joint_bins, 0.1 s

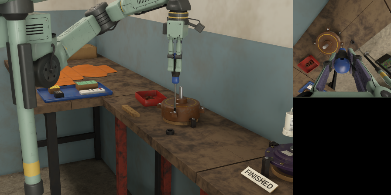R joints -19 109 69 101 66 107 -25, 589 -261 1018, 0 2 -100, -90 -43 0, 31. Torso joints 603. Base. Camera -400 -1068 1282, 69 66 -28, 69 -72 0

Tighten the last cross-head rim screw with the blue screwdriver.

128 129 128 128 128 127 172 46 127 128 128 128
